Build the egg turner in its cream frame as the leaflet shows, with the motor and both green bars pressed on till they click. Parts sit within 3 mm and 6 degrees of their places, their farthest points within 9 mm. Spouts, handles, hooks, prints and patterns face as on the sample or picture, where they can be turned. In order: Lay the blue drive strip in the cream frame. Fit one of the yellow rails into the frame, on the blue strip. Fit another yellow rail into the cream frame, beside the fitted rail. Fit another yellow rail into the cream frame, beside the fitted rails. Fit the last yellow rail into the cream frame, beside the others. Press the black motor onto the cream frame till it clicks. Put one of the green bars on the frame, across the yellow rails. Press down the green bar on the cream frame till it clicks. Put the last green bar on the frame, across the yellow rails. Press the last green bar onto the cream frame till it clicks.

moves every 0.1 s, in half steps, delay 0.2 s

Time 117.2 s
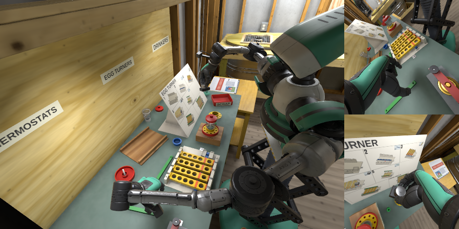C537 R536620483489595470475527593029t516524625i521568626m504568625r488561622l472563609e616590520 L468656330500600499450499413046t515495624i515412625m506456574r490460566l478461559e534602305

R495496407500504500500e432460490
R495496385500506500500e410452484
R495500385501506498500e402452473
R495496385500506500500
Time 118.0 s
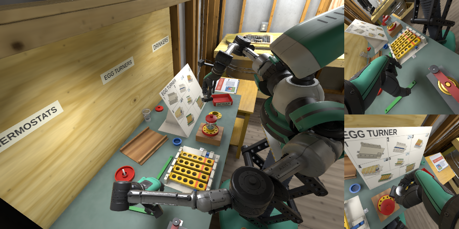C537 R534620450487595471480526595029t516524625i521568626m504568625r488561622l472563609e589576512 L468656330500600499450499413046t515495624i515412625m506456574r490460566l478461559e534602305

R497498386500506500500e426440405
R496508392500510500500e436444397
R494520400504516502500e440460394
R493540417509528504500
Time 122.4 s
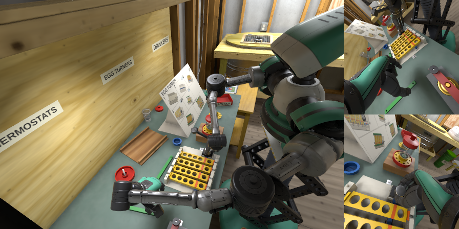C537 R529671400478597510551502586027t517525624i521568626m504567625r488561622l472563609e544606449 L468656330500600499450499413046t515495624i515412625m506456574r490460566l478461559e534602305

R500516500t501528490i499482494m500492498
R500522500t501529490e503520499
R500522500e504522500
hold
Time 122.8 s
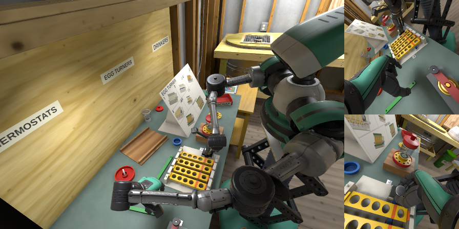C537 R529671400478597510551502586027t517525624i521567626m504567624r488560622l472563609e544606449 L468656330500600499450499413046t515495624i515412625m506456574r490460566l478461559e534602305

hold
hold
hold
R500512500
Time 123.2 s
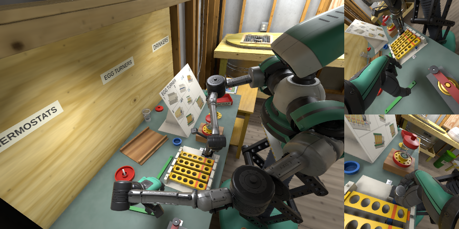C537 R529671400478597511551502586027t517524624i521567625m504567624r488560621l472563609e545607449 L468656330500600499450499413046t515495624i515412625m506456574r490460566l478461559e534602305

R500504500t501523493i499487496m500494499e497494501
Rt500508498i500495499m500498499e498492499
Rt500499500i500501500m500500499r500500499
Rt500499500i500501500m500501500r500501500l500502500
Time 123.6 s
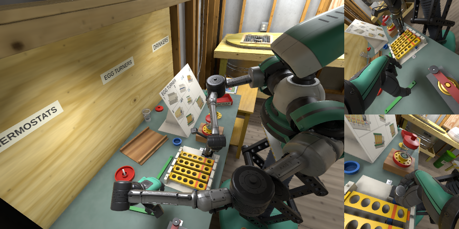C537 R529671400479597510551502586027t516524624i521567625m504567624r488560621l472563609e544607449 L468656330500600499450499413046t515495624i515412625m506456574r490460566l478461559e534602305

Rt500498500i500501500m500502500r500502500l500503500
R501502498t500498500i500502500m500503501r500504500l500504500
Rt500494500i500506500m500507501r500505500l500507500
Rt499496500i500506500m500510502r500512501l500511500
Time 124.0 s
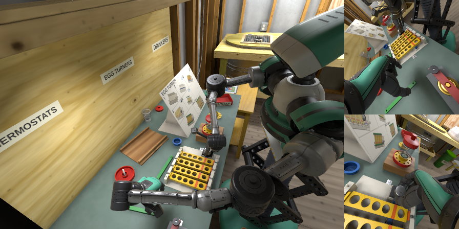C537 R529671400478597510551502586031t516522624i521569626m504567624r488560621l472564609e544606449 L468656330500600499450499413046t515495624i515412625m506456574r490460566l478461559e534602305

Rt499498500i500504500m500511502r500512501l500510500
Rt499501500i500501500r500511501
Rm500499500r500510501
Rm500496500r500503500
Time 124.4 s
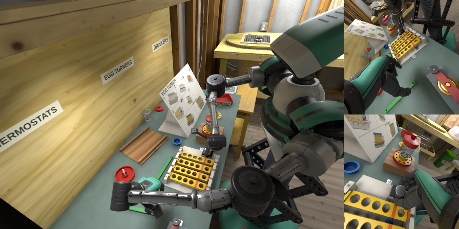C537 R529671399478597510551503586043t516518624i521575626m504577625r488569621l472575609e544606449 L468656330500600499450499413046t515495624i515412625m506456574r490460566l478461559e534602305

Rr500499500
R502500501
hold
hold
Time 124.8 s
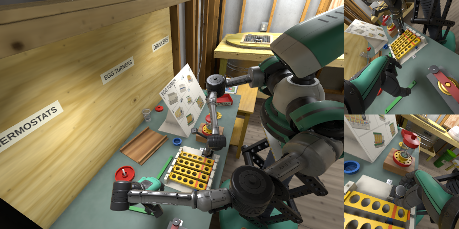C537 R529672399478597510551503586042t515519624i521575626m504575625r488577622l472577609e544606449 L468656330500600499450499413046t515495624i515412625m506456574r490460566l478461559e534602305

hold
hold
hold
R500494500 L500500500500490500500
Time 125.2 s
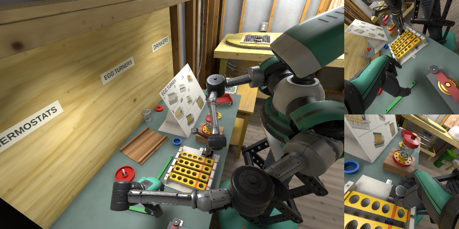C537 R529672400478597510551503586041t515519624i521575626m504575625r488575622l472577609e544606449 L468656330500600499450499413046t515495624i515412625m506456574r490460566l478461559e534602305

R500486500500498500500 L500500500500478500500
R498470499500486500500e495470502 L501498498500460500500
R492456498500474500500e495454502 L500498500502446501500
R474448494500460500500e496448500 L501500498502434501500
